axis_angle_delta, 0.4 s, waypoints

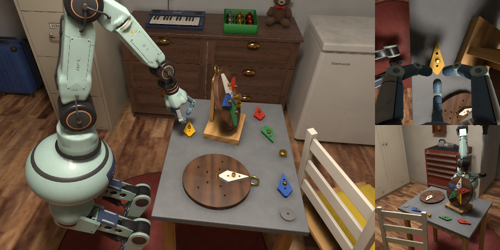R 345 112 78, 32 8 -95, 79 -57 22, 23, tips 0 -20 132, 17 10 133, -17 10 133. Base. Camera 281 -844 828, 6 77 -64, 100 -8 0

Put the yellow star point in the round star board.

position: 2.0 0.4 -6.6; rotation: -0.25 0.97 0.00 18.9; index: 0.0 0.0 0.0; middle: -0.1 0.1 -0.1
base: 0.0 0.0 0.0
